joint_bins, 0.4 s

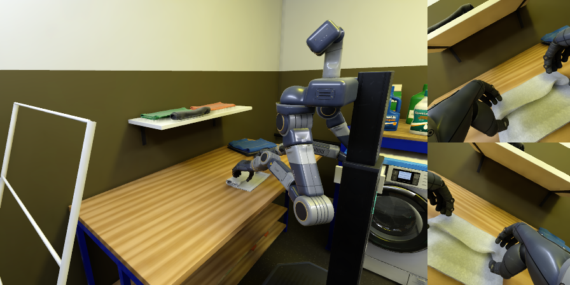R joints -14 -28 -6 126 -8 -41 20, 378 -86 859, 32 24 -92, 94 5 34, 39, tips 15 20 124, 21 74 125, 4 74 125, -12 74 122, -28 76 109. L joints -41 -28 7 126 -24 -46 47, 373 83 858, 33 -22 -92, -94 -1 -34, 39, tips 15 -20 125, 21 -74 125, 4 -73 125, -12 -74 122, -27 -76 109. Torso joints 579. Base. Camera -224 986 1354, 64 -72 -28, -75 -66 -3

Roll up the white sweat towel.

126 170 139 132 156 48 112 102 128 128 128 128 128 128 128 128 128 128 128 128 128 128 128 123 166 159 134 189 62 72 102 128 128 128 128 128 128 128 128 128 128 128 128 128 128 128 128 128 128 128
